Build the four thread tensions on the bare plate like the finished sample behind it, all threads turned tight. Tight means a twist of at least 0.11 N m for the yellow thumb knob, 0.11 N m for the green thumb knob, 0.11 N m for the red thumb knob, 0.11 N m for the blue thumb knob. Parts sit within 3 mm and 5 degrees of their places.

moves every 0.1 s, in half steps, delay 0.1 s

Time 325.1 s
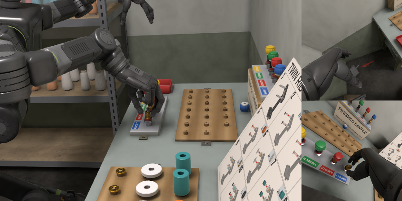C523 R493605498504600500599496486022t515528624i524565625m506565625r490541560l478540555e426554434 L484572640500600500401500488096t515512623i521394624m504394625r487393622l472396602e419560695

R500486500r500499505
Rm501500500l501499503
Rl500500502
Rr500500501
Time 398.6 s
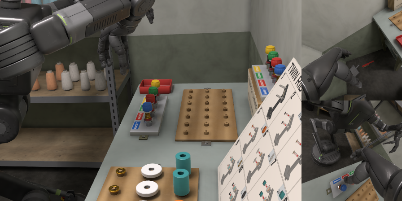C523 R474573500498600503441496581070t515504624i524589625m506589625r490540566l479539559e432542438 L484572640500600500401500488096t515512623i521394624m504394625r487393622l472396602e419559695

done
